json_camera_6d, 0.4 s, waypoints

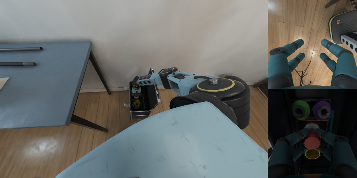R 27 53 911, 2 51 86, 100 -5 1, 9, tips 20 -13 128, 19 13 130, -19 14 130, -19 -15 130. L -483 292 163, 0 49 87, 96 -23 13, 37, tips 19 26 132, 19 -26 131, -19 -26 131, -19 26 131. Base. Head -32 60. Camera 1204, 0 -50 -87
{"right": {"position": [0.027, 0.053, 0.911], "rotation": [-0.051, -0.860, 0.508, 0.998, -0.054, 0.008], "gripper": 0.009, "thumb": [0.020, -0.013, 0.128], "index": [0.019, 0.013, 0.130], "middle": [-0.019, 0.014, 0.130], "ring": [-0.019, -0.015, 0.130]}, "left": {"position": [-0.483, 0.292, 0.163], "rotation": [-0.267, -0.838, 0.477, 0.964, -0.233, 0.130], "gripper": 0.037, "thumb": [0.019, 0.026, 0.132], "index": [0.019, -0.026, 0.131], "middle": [-0.019, -0.026, 0.131], "ring": [-0.019, 0.026, 0.131]}, "base": [0.000, 0.000, 0.000], "head": [-0.557, 1.045]}

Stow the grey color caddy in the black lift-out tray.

{"right": {"position": [0.027, 0.053, 0.912], "rotation": [-0.051, -0.860, 0.507, 0.998, -0.054, 0.008], "gripper": 0.036, "thumb": [0.019, -0.027, 0.132], "index": [0.019, 0.027, 0.131], "middle": [-0.019, 0.027, 0.131], "ring": [-0.019, -0.026, 0.132]}, "left": {"position": [-0.483, 0.292, 0.163], "rotation": [-0.267, -0.838, 0.477, 0.964, -0.233, 0.130], "gripper": 0.037, "thumb": [0.019, 0.026, 0.132], "index": [0.019, -0.027, 0.131], "middle": [-0.019, -0.026, 0.131], "ring": [-0.019, 0.026, 0.131]}, "base": [0.000, 0.000, 0.000], "head": [-0.556, 1.045]}
